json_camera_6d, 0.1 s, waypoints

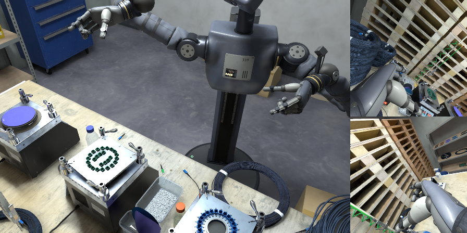R -276 -265 905, -38 82 -43, -92 -28 28, 80, tips 15 -12 123, 17 106 124, 4 61 110, -13 66 116, -26 79 109. L 293 -51 893, -97 16 21, 6 -65 76, 72, tips 15 12 123, 15 -105 124, 6 -44 75, -9 -40 66, -21 -39 59. Camera 1024, 1 -75 -66
{"right": {"position": [-0.276, -0.265, 0.905], "rotation": [-0.107, -0.504, -0.857, -0.919, -0.278, 0.279], "gripper": 0.080, "thumb": [0.015, -0.012, 0.123], "index": [0.017, 0.106, 0.124], "middle": [0.004, 0.061, 0.110], "ring": [-0.013, 0.066, 0.116], "little": [-0.026, 0.079, 0.109]}, "left": {"position": [0.293, -0.051, 0.893], "rotation": [-0.254, -0.748, -0.614, 0.061, -0.645, 0.761], "gripper": 0.072, "thumb": [0.015, 0.012, 0.123], "index": [0.015, -0.105, 0.124], "middle": [0.006, -0.044, 0.075], "ring": [-0.009, -0.040, 0.066], "little": [-0.021, -0.039, 0.059]}}

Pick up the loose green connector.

{"right": {"position": [-0.277, -0.265, 0.905], "rotation": [-0.107, -0.504, -0.857, -0.919, -0.279, 0.278], "gripper": 0.071, "thumb": [0.015, -0.012, 0.123], "index": [0.016, 0.106, 0.124], "middle": [0.006, 0.044, 0.075], "ring": [-0.011, 0.040, 0.068], "little": [-0.021, 0.038, 0.061]}, "left": {"position": [0.293, -0.051, 0.893], "rotation": [-0.254, -0.748, -0.613, 0.062, -0.645, 0.761], "gripper": 0.072, "thumb": [0.015, 0.012, 0.123], "index": [0.016, -0.106, 0.124], "middle": [0.006, -0.044, 0.074], "ring": [-0.009, -0.040, 0.066], "little": [-0.021, -0.039, 0.059]}}
